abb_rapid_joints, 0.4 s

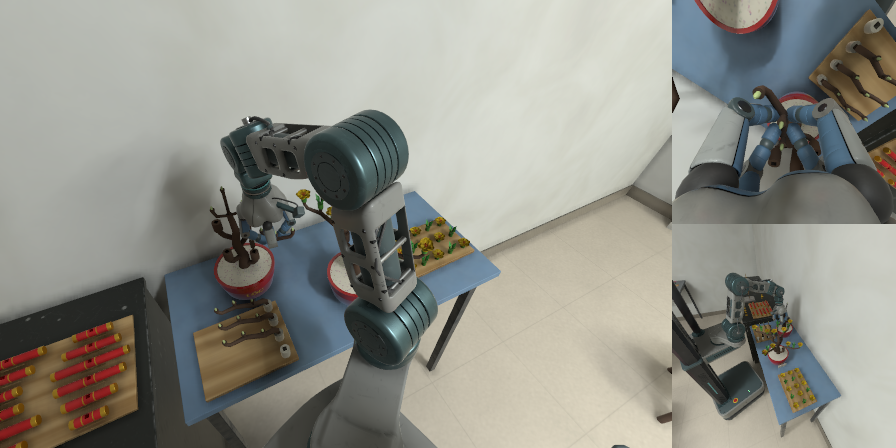R joints 65 -67 11 106 10 59 -70, 500 -173 213, 5 -9 -99, 45 89 -5, 16, tips 0 -18 156, 17 0 156, 0 18 156, -18 0 156. Torso joints 593. Base. Head -45 44. Camera -2 105 789, 51 -51 -69, -71 -71 0
MoveAbsJ [65.2,-67.2,11.3,106.5,9.8,58.9,-70.0], vmax, fine, tool0;
g_MoveTo 16.1;
Set_thumb [0.0,-17.5,155.7];
Set_index [16.7,0.0,156.1];
Set_middle [0.0,17.6,156.4];
Set_ring [-17.8,0.0,156.3];
Set_torso [592.8];
Set_base [0.0,0.0,0.0];
Set_head [-45.1,43.9];

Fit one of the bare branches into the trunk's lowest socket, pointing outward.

MoveAbsJ [65.4,-67.4,11.6,107.1,9.5,57.8,-70.2], vmax, fine, tool0;
g_MoveTo 1.6;
Set_thumb [0.0,-6.5,150.7];
Set_index [-2.2,0.0,145.3];
Set_middle [-1.0,-2.4,145.4];
Set_ring [2.6,0.0,144.4];
